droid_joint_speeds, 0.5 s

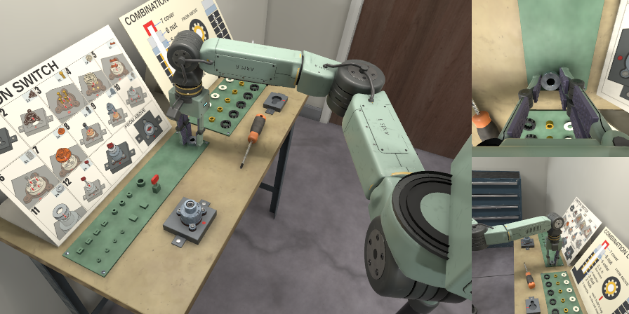R joints 69 95 -86 87 -85 94 -72, 739 -245 844, 0 0 -100, 100 1 0, 29. Torso joints 610. Base. Camera 359 332 1457, 28 -65 -71, -90 -43 4

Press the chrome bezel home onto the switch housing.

[0.00, 0.03, 0.02, -0.01, 0.03, 0.03, 0.00, 1.00, 0.000, 0.000, 0.000, 0.000]
